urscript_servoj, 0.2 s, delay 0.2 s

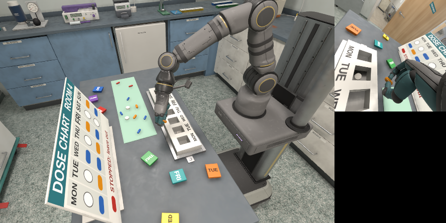R joints 9 13 2 109 45 46 -88, 489 38 61, 1 0 -100, 63 78 0, 1, tips 14 28 90, 16 45 92, 6 37 56. Torso joints 496. Base. Camera 607 486 536, -22 -71 -67, -95 31 -2
servoj([0.1656, 0.2327, 0.0268, 1.8956, 0.7832, 0.8094, -1.5296])
rq_move(252)
set_thumb([0.014, 0.028, 0.090])
set_index([0.016, 0.045, 0.092])
set_middle([0.006, 0.037, 0.056])
set_torso([0.496])
set_base([0.000, 0.000, 0.0000])

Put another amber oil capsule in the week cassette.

servoj([0.1495, 0.0809, 0.0552, 2.1796, 0.8775, 0.6840, -1.6075])
rq_move(255)
set_thumb([0.015, 0.033, 0.088])
set_index([0.017, 0.040, 0.089])
set_middle([0.006, 0.037, 0.054])
set_base([0.000, 0.000, 0.0001])
